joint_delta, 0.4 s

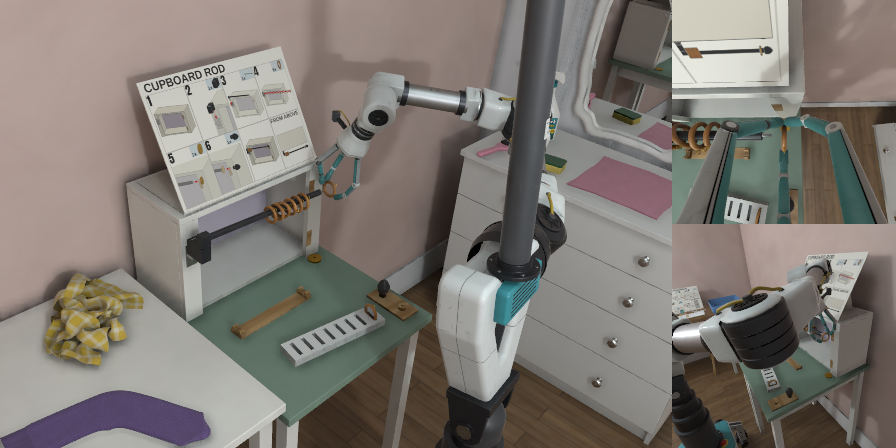R joints 123 64 -106 101 -95 72 -15, 647 -306 258, 49 -1 -87, -52 -81 -28, 29, tips 0 -7 200, 6 3 200, -44 25 199. Torso joints 265. Base. Camera -282 939 1133, 49 -68 -54, -79 -61 7

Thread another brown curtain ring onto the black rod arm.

R499501501502493492500486t500502500i495499499m507496499 B500500500
